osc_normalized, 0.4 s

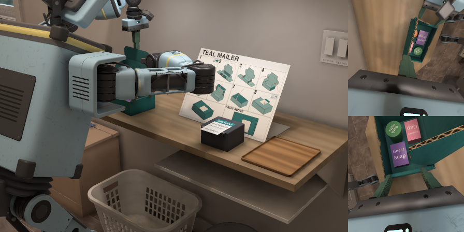R 497 -34 75, 12 52 -85, 97 -23 0, 76. L 595 64 263, 1 -1 -100, -98 21 -1, 0. Base. Camera -896 -1200 738, 75 54 -38, 58 -82 -2

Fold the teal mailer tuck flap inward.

[0.000, 0.000, 0.000, 0.000, 0.000, 0.000, -0.39, -0.144, 0.029, -0.053, 0.000, 0.000, 0.000, 1.00, 0.000, 0.000, 0.000]
